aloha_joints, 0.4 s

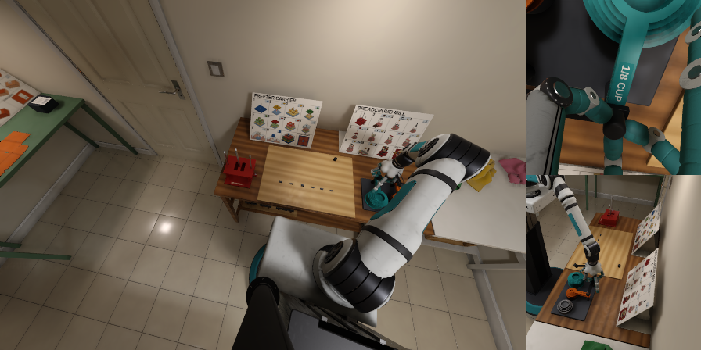R joints 27 67 70 3 43 -85, 639 -277 82, 1 4 -100, 56 83 4, 15, tips 0 -16 133, 100 -33 140, 9 13 133, -9 12 131, -89 -29 145. Torso joints 886. Base. Camera 3 206 964, 45 15 -88, 31 -95 0
[0.463, 1.169, 1.230, 0.058, 0.748, -1.480, 0.09, 0.000, -0.016, 0.133, 0.100, -0.033, 0.140, 0.009, 0.013, 0.133, -0.009, 0.012, 0.131, -0.089, -0.029, 0.145, 0.886, 0.000, 0.000, 0.000]

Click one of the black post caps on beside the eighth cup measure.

[0.464, 1.149, 1.249, 0.060, 0.751, -1.482, 0.00, 0.000, -0.009, 0.129, 0.100, -0.033, 0.140, 0.006, 0.007, 0.130, -0.006, 0.008, 0.129, -0.089, -0.029, 0.145, 0.886, 0.000, 0.000, 0.000]
